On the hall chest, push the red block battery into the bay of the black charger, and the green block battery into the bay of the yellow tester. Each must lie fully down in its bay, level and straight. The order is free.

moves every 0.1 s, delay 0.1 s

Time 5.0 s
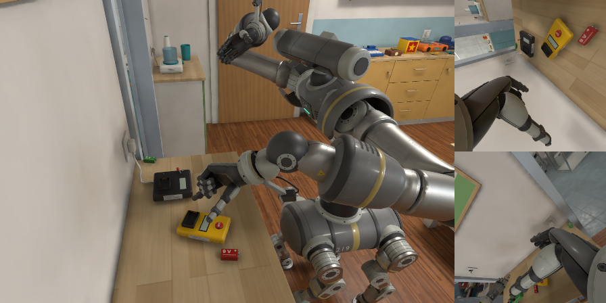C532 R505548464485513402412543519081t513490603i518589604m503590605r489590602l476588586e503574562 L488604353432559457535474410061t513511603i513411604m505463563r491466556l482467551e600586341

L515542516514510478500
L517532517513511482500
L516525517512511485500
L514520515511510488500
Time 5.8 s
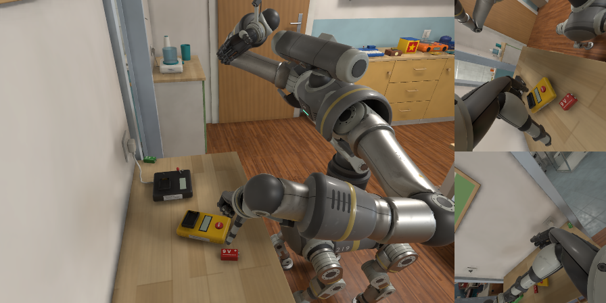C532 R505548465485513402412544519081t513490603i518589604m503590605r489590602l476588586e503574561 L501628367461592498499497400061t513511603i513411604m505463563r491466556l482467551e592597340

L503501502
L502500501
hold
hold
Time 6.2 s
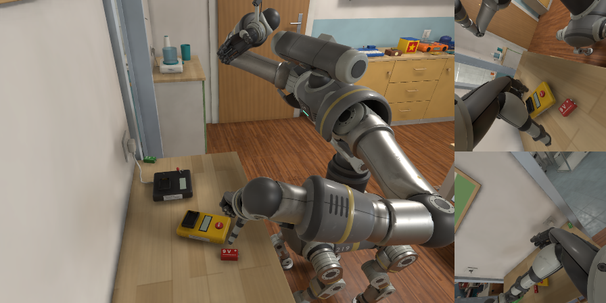C532 R505548465485513402412543519081t513490603i518589604m503590605r489590602l476588586e502574561 L502629368463593501496500400061t513511603i513411604m505463563r491466556l482467551e591598340

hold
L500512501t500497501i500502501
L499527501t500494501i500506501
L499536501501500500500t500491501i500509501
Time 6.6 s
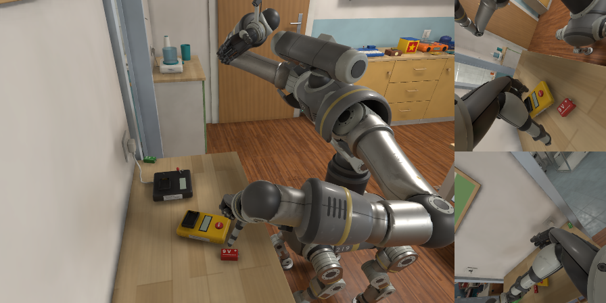C532 R505548465485513402412543519081t513490603i518589604m503590605r489590602l476588586e502574561 L502633369463593501496500400059t513509604i513412604m505463563r491466556l482467551e591598340

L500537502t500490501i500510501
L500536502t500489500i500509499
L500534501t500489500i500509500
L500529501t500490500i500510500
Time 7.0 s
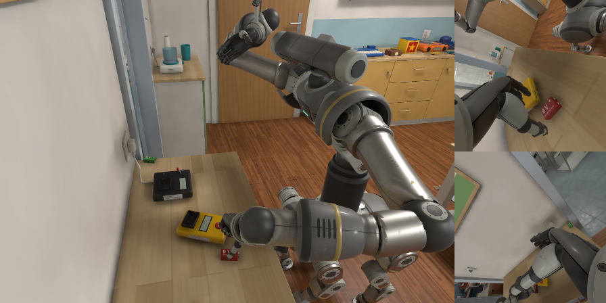C532 R505548465485513402412544519081t513490603i518589604m503590605r489590602l476588586e502574561 L502649369462593502496501400040t513497605i513425605m505463563r491466556l482467551e592602341

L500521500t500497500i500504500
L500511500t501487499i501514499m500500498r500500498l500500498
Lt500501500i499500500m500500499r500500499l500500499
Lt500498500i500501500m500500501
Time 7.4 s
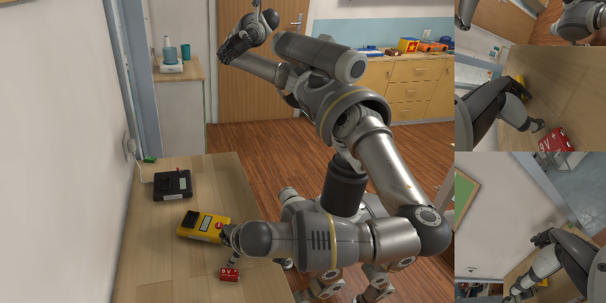C532 R505548464485513402412544519081t513490603i518589604m503590605r489590602l476588586e502574561 L502656369462593502496501400024t513486605i513437605m505463562r492466555l482467550e591605341

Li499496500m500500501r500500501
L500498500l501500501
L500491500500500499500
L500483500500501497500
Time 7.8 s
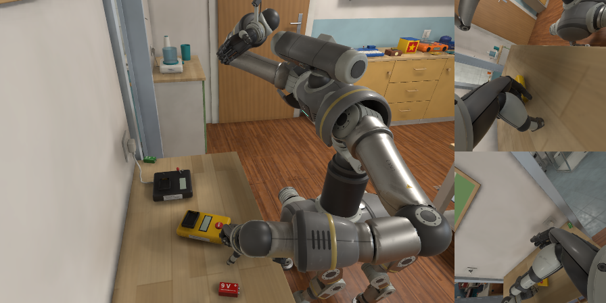C532 R505548464485513402412544519081t513490603i518589604m503590605r489590602l476588586e502574561 L502656369463593502496501400027t513488605i513434605m505463562r492466555l482467550e591605341

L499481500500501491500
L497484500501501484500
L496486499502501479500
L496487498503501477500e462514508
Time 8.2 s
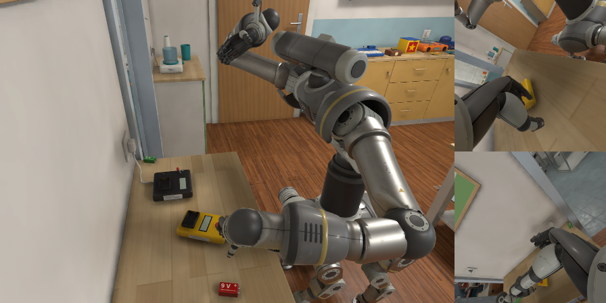C532 R505548464485513402412544519081t513490603i518589604m503590605r489590602l476588586e502574561 L502648369484599504495503400027t513488605i512434605m505463562r492466556l482467550e581611343

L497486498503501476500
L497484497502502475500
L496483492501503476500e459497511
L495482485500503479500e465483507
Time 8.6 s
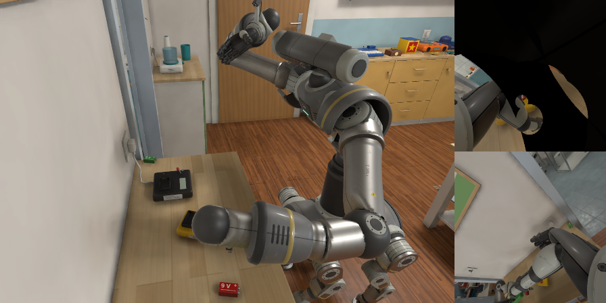C532 R505548464485513402412544519081t513490603i518589604m503590605r489590602l476588586e502574561 L501642368516598507495508400027t513488605i512434605m505463562r492466556l482467550e568613346

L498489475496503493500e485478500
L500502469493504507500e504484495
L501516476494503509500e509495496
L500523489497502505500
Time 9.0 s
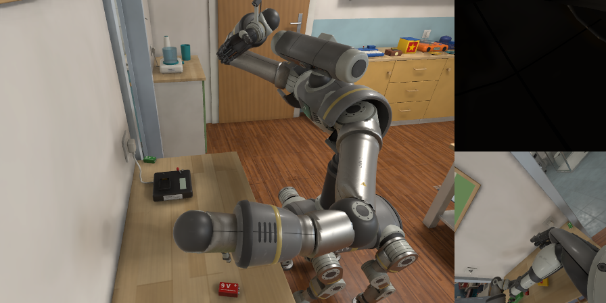C532 R505548464485513402412543519081t513490603i518589604m503590605r489590602l476588586e503574561 L501639357522598500490502401027t513488605i512434605m505463562r492466556l482467550e561606347

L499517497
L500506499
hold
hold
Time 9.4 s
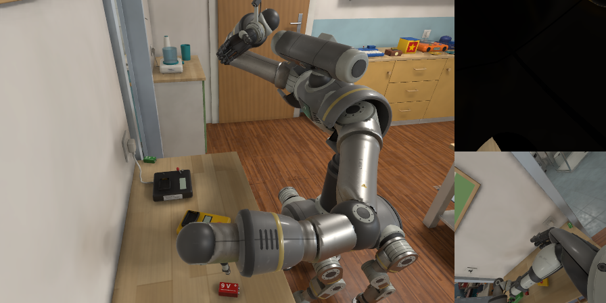C532 R505548464485513402412544519081t513490603i518589604m503590605r489590602l476588586e503574561 L501645355519598498489500401027t513488605i512434605m505463562r492466556l482467550e562607347

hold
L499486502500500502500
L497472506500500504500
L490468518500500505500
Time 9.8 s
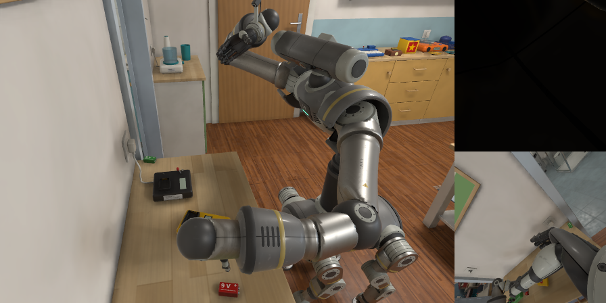C532 R505548464485513402412544519081t513490603i518589604m503590605r489590602l476588586e503574561 L500639356516599498489500401027t513488605i512434605m505463562r492466556l482467550e563605346

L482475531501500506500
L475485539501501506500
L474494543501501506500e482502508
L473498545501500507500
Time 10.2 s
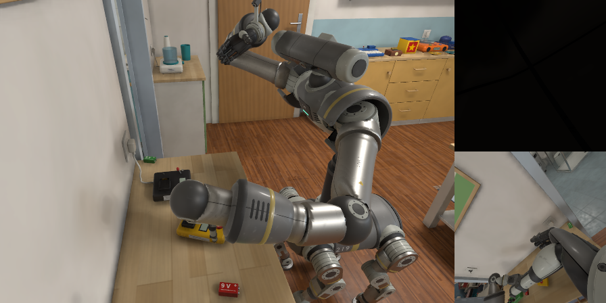C532 R505548464485513402412544519081t513490603i518589604m503590605r489590602l476588586e503574561 L491632370509600499488500401027t513488605i512434605m505463562r492466556l482467550e558605348

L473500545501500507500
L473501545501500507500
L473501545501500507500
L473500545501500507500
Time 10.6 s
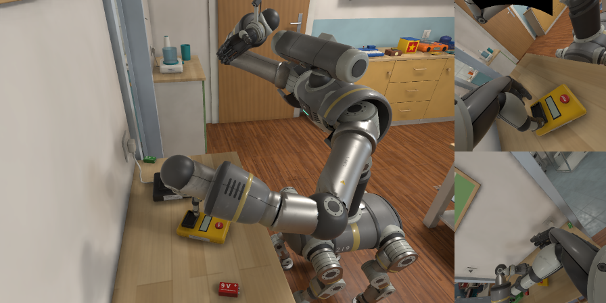C532 R505548464485513402412544519081t513490603i518589604m503590605r489590602l476588586e503574561 L479632390498600500488500401027t513488605i512434605m505463562r492466556l482467550e549608353

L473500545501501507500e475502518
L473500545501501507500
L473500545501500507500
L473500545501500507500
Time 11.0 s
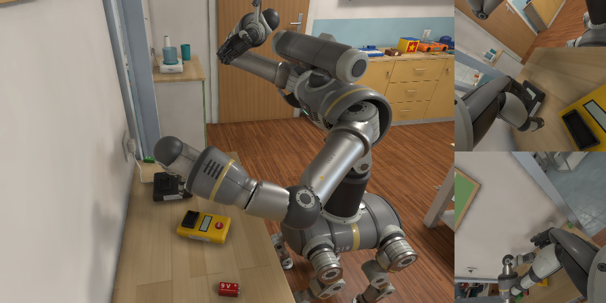C532 R505548464485513402412544519081t513490603i518589604m503590605r489590602l476588586e503574561 L467632410488599502487500401027t513488605i512434605m505463562r492466556l482467550e538609361

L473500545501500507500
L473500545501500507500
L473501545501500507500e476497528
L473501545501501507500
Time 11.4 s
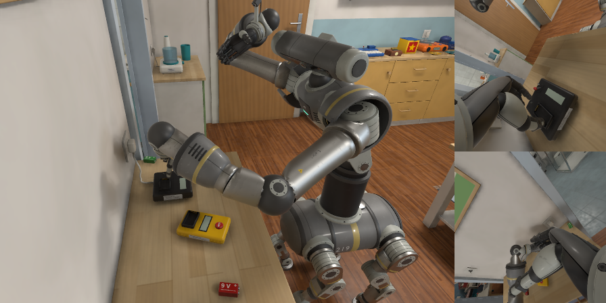C532 R505548464485513402412544519081t513490603i518589604m503590605r489590602l476588586e503574561 L455632430478598503487500401027t513488605i512434605m505463562r492466556l482467550e527611373

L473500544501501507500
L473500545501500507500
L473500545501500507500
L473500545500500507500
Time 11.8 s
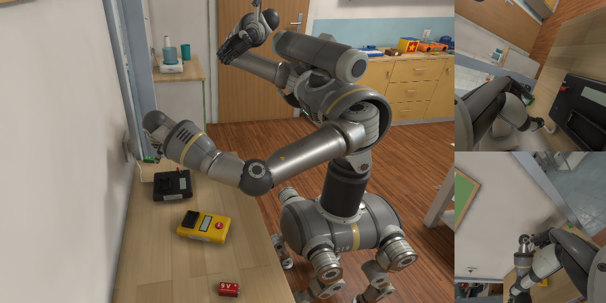C532 R505548464485513402412544519081t513490603i518589604m503590605r489590602l476588586e503574561 L442632450469595505486500401027t513488605i512434605m505463562r492466556l482467550e517610388

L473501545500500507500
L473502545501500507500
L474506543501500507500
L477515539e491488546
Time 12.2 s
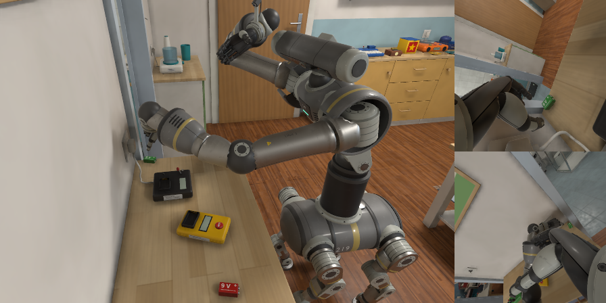C532 R505548464485513402412544519081t513490603i518589604m503590605r489590602l476588586e503574561 L430633470460591506486500401027t513488605i512434605m505463562r492466556l482467550e510607407

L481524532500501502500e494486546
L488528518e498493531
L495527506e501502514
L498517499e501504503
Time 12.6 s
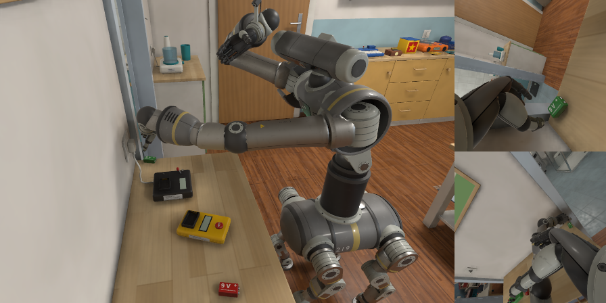C532 R505548465485513402412544519081t513490603i518589604m503590605r489590602l476588586e502574561 L423644481457590506485499401027t513488605i512434605m505463562r492466556l482467550e507603427

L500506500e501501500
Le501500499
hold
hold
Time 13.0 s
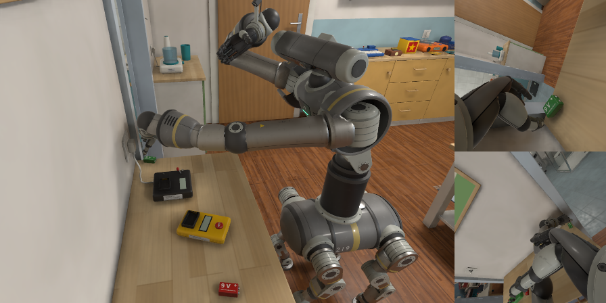C532 R505548465485513402412543519081t513490603i518589604m503590605r489590602l476588586e502574561 L423646481457590506485500401027t513488605i512434605m505463562r492466556l482467550e507603427

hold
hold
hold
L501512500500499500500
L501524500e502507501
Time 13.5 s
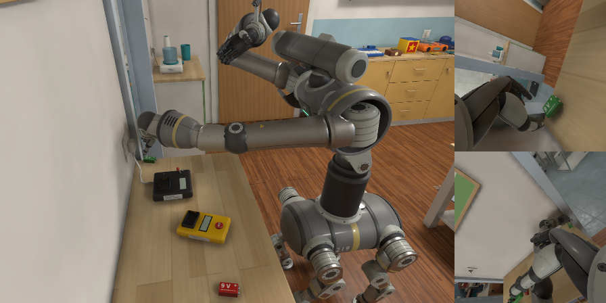C532 R505548464485513402412544519081t513490603i518589604m503590605r489590602l476588586e502574561 L423646481457590506485500401027t513488605i512434605m505463562r492466556l482467550e507603427

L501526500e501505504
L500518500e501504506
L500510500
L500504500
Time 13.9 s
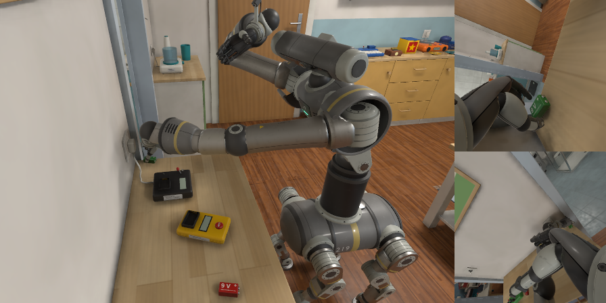C532 R505548464485513402412544519081t513490603i518589604m503590605r489590602l476588586e503574561 L424655481457590506486500401027t513488605i512434605m505463562r492466556l482467550e508606428

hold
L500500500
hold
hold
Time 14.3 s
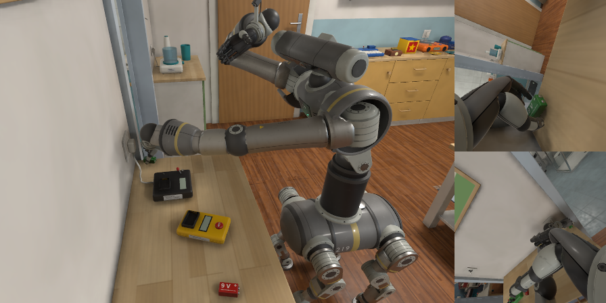C532 R505548464485513402412544519081t513490603i518589604m503590605r489590602l476588586e503574561 L424656481457590506486500401027t513488605i512434605m505463562r492466556l482467550e508606429

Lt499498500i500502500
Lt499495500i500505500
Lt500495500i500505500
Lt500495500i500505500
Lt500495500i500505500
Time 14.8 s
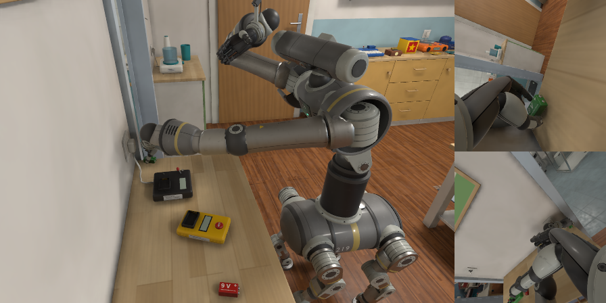C532 R505548464485513402412544519081t513490603i518589604m503590605r489590602l476588586e503574561 L424656481457590506486500401020t512483605i513438605m505463562r492466556l482467550e508606429

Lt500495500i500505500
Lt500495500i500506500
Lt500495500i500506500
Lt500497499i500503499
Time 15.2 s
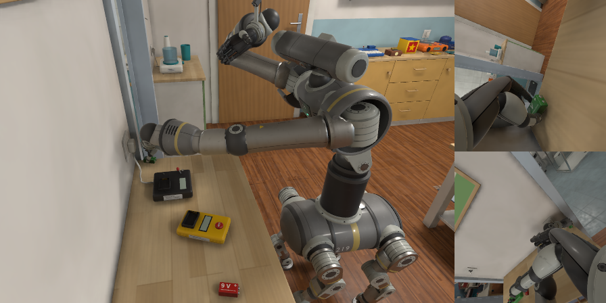C532 R505548464485513402412544519081t513490603i518589604m503590605r489590602l476588586e503574561 L424656481457590506486500401013t513479605i512443606m505463562r492466556l482467550e508606429

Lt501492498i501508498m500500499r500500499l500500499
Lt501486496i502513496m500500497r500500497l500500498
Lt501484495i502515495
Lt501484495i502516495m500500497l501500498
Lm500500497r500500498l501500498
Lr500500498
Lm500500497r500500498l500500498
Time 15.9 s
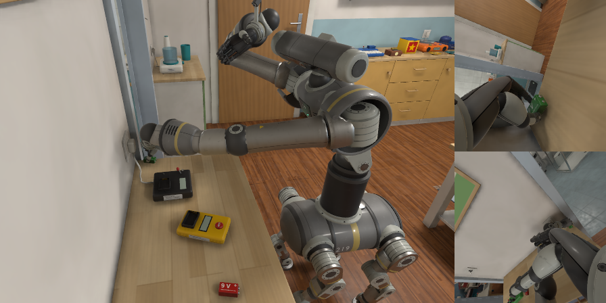C532 R505548464485513402412544519081t513490603i518589604m503590605r489590602l476588586e503574561 L424656481457590506486500401011t513477604i512444605m505463558r492466552l483467547e508606429

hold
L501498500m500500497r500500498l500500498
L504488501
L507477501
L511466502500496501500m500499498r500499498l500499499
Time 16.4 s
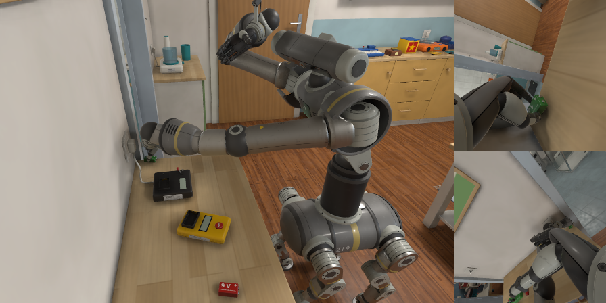C532 R505548465485513402412544519081t513490603i518589604m503590605r489590602l476588586e503574561 L424654482457590506486500401011t513477604i512444605m506463555r492467550l482467545e508606426

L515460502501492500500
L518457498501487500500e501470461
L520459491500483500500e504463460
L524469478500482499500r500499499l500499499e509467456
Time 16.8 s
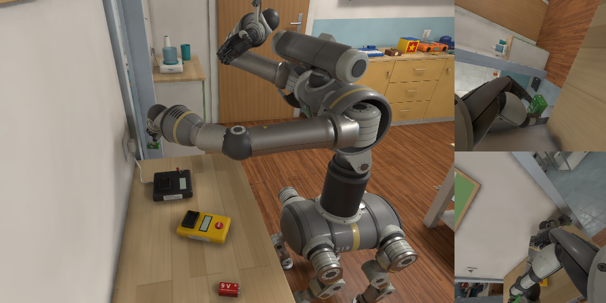C532 R505548464485513402412544519081t513490603i518589604m503590605r489590602l476588586e503574561 L430638482456590501498500400012t513477604i512444605m506462553r492466548l482466544e508597410

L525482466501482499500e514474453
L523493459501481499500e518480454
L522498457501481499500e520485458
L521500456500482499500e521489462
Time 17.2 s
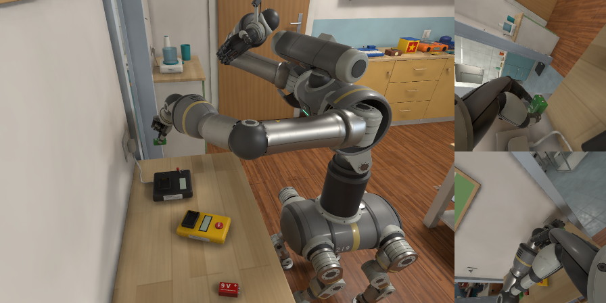C532 R505548464485513402412544519081t513490603i518589604m503590605r489590602l476588586e503574561 L442629465458590487529500404012t513477604i512444605m506462553r492465547l482465543e516583386

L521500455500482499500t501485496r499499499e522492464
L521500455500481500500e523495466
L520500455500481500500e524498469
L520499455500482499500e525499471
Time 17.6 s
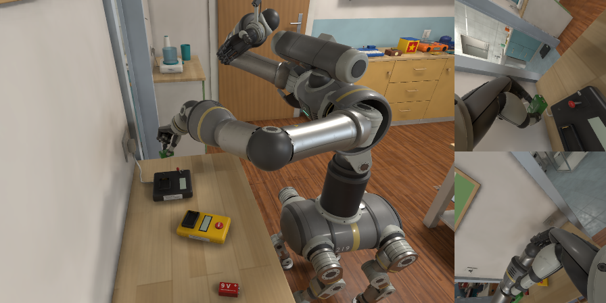C532 R505548464485513402412544519081t513490603i518589604m503590605r489590602l476588586e502574561 L450629447462590478552500414012t513477604i512444605m506462553r491464547l482465543e523581374

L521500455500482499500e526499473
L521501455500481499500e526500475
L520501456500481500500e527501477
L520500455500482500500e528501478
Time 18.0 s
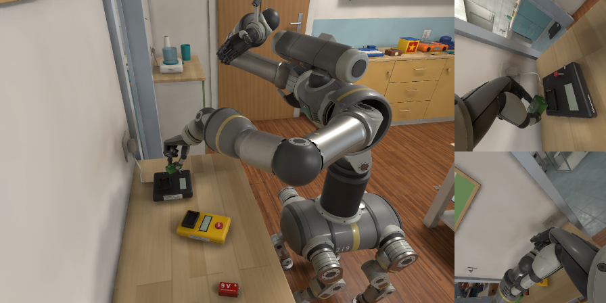C532 R505548464485513402412544519081t513490603i518589604m503590605r489590602l476588586e503574561 L459629427471590468574500432012t513477604i512444605m506462553r491464547l482465543e535581361

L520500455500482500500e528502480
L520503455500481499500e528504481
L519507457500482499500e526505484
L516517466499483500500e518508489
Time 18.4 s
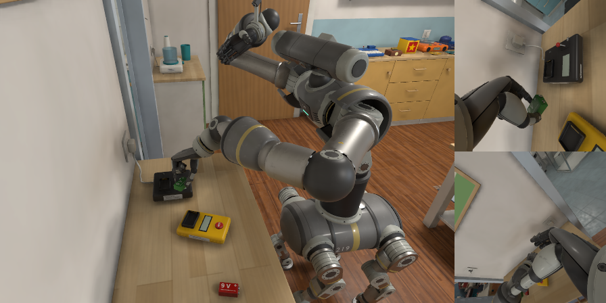C532 R505548464485513402412544519081t513490603i518589604m503590605r489590602l476588586e503574561 L468629407481590462590501456012t513477604i512444605m506462553r491464547l482465543e548582352

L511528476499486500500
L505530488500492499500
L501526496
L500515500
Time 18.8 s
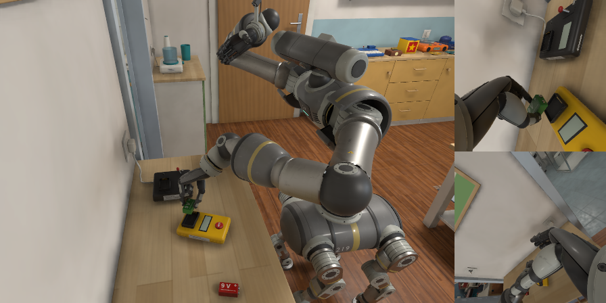C532 R505548464485513402412544519081t513490603i518589604m503590605r489590602l476588586e502574561 L474640395489590459597500474012t513477604i512444605m506462553r491464547l482465543e553587349

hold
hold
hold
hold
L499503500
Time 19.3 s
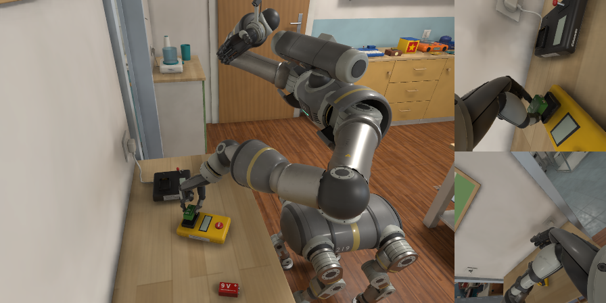C532 R505548464485513402412544519081t513490603i518589604m503590605r489590602l476588586e502574561 L474643395489590459597500475012t513477604i512444605m506462553r491464547l482465543e553589349

L499506500500499500500
L500507500
L500507500
L500506500
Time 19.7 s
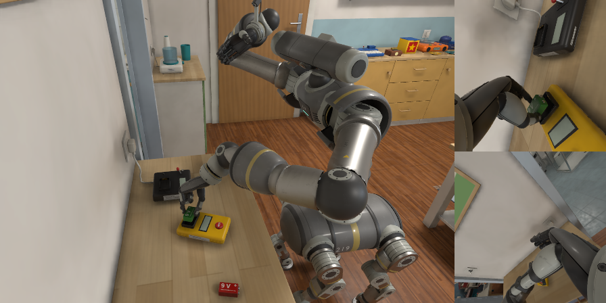C532 R505548464485513402412544519081t513490603i518589604m503590605r489590602l476588586e502574561 L474645395490590458597500475012t513477604i512444605m506462553r491464547l482465543e552590349

L500506500
L500506500
L500506500
hold
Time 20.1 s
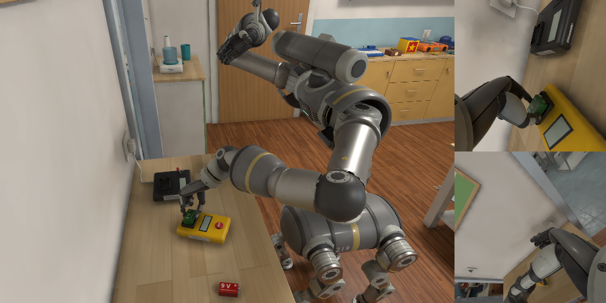C532 R505548464485513402412544519081t513490603i518589604m503590605r489590602l476588586e502574561 L474648395490590458597500475012t513477604i512444605m506462553r491464547l482465543e552591349

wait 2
Lt500492498i501508498
L500500500t501500500i500500501
Lt500501500i500499500
hold
Lt500501500i500499499
Lt500501500
Lt500505500i500495500
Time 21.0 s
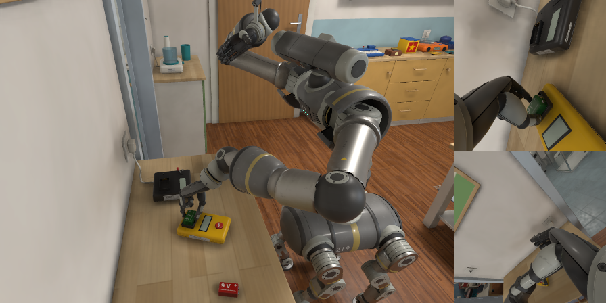C532 R505548464485513402412544519081t513490603i518589604m503590605r489590602l476588586e502574561 L474649395490590458597500475015t512480605i512442605m506462553r491464547l482465543e552591349

Lt500508500i500492500m500501504r500500501l500501503
Lm500502506r500502505
Lm500501507r500501504l501502505
L500498500t501500500i501500500m500500505r500501506
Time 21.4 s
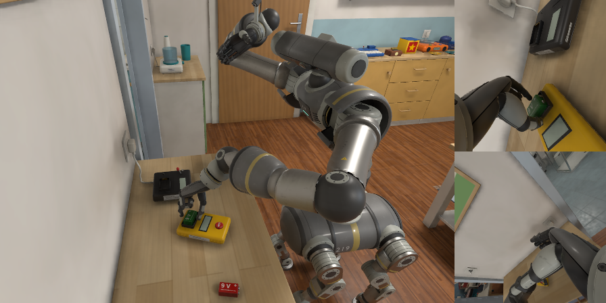C532 R505548464485513402412544519081t513490603i518589604m503590605r489590602l476588586e502574561 L474649395490590458597500475025t512487605i512435605m506464557r491465549l481466545e552591349

L500490500t500502500i500498500m500500504l500500502e501492500
L500480500t500506500i500495500r500501504l500500501
L502472499499503500500t500509500i500491500r500500502l500500501
L505469498499506498500t500508500i500492500
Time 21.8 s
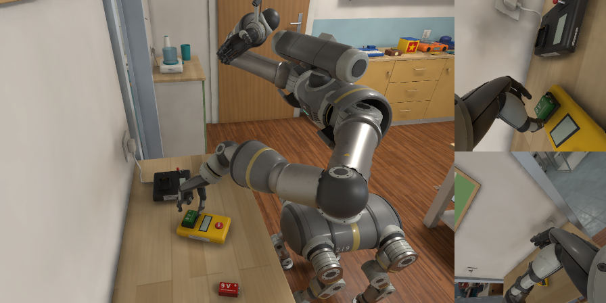C532 R505548464485513402412543519081t513490603i518589604m503590605r489590602l476588586e503574561 L474643395489590458597500475030t512490605i512431605m506464562r491466555l482467548e552588349

L509472496499513496500l501500501
L514478495499520493500
L520482494499523492500
L524485493499523492500l500500501
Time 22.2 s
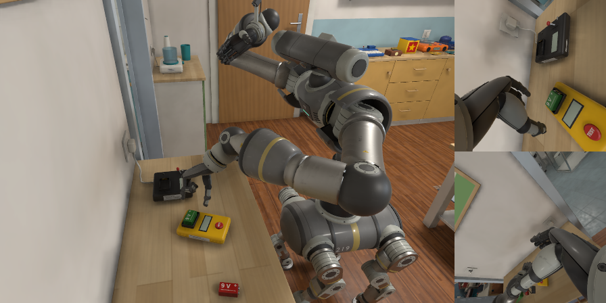C532 R505548464485513402412544519081t513490603i518589604m503590605r489590602l476588586e503574561 L479631393487590460588492453040t512496605i512425605m506464562r491466555l482467549e560584346

L527488491499523492500
L529490489499523493500
L530493488499523493500
L531495488498524492500
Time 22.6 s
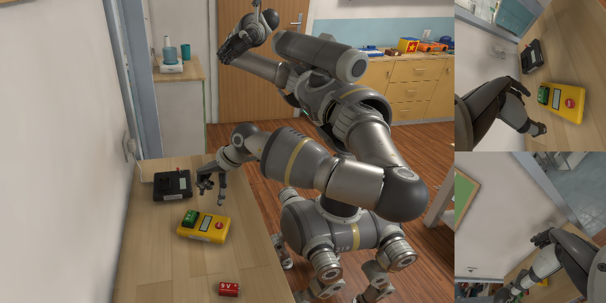C532 R505548464485513402412544519081t513490603i518589604m503590605r489590602l476588586e503574561 L491626389483591463565483426040t512497605i512425605m506464562r491466555l482467550e573584342

L530497487498524491500
L528499487499523492500
L527500486499523492500
L526500485498523492500
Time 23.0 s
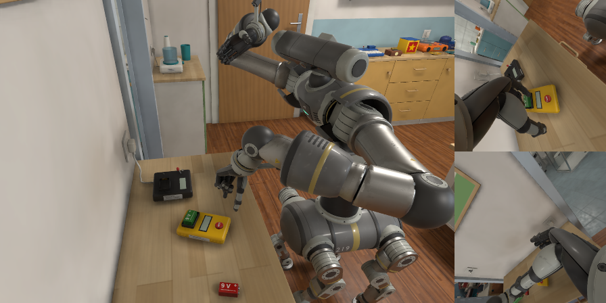C532 R505548464485513402412544519081t513490603i518589604m503590605r489590602l476588586e503574561 L505625383481593468528474408040t512497605i512425605m506464562r491466555l482467550e586586340

L523500485498523492500
L520500485498523492500
L517500485498523492500
L515500485499523492500
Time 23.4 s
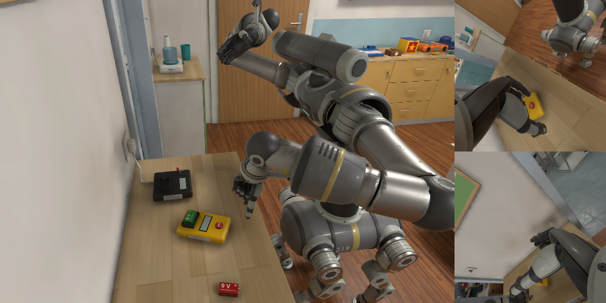C532 R505548464485513402412544519081t513490603i518589604m503590605r489590602l476588586e503574561 L513625377481594472496471404040t512497605i512425605m506464562r491466555l482467550e589587340

L512500484499523492500
L509500483498523492500e491494500
L506500483498523492500
L503499482498523492500
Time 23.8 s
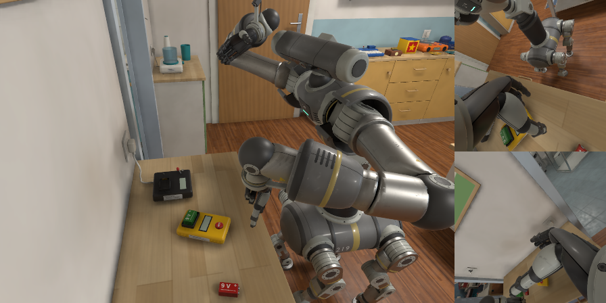C532 R505548464485513402412544519081t513490603i518589604m503590605r489590602l476588586e503574561 L518625370483596476460471413040t512497605i512425605m506464562r491466555l482467550e587586340

L501501482498523492500
L499501482498523492500
L497501481498523492500
L495502480499523492500
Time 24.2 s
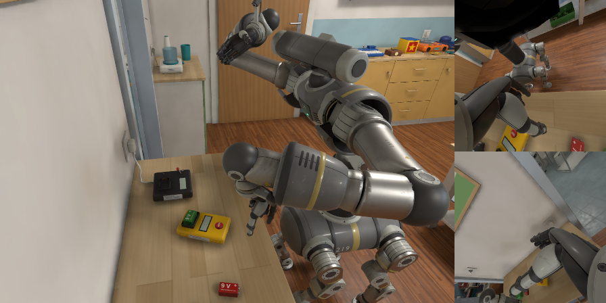C532 R505548464485513402412544519081t513490603i518589604m503590605r489590602l476588586e503574561 L519625362487597479429476434040t512497605i512425605m506464562r491466555l482467550e581585341

L492504480499524493500e480492504
L490507481498524493500e480486505
L488509481498523493500e480485506
L486513482498523492500e476486508
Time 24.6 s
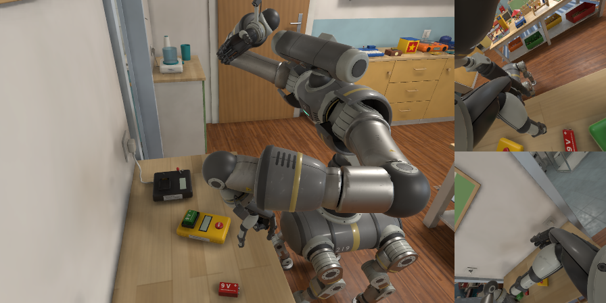C532 R505548464485513402412544519081t513490603i518589604m503590605r489590602l476588586e503574561 L515628354491598481408485464040t512497605i512425605m506464562r491466555l482467550e573581342

L483515485498523492500
L482517488498523493500
L482520491499521494500
L482522493499517495500
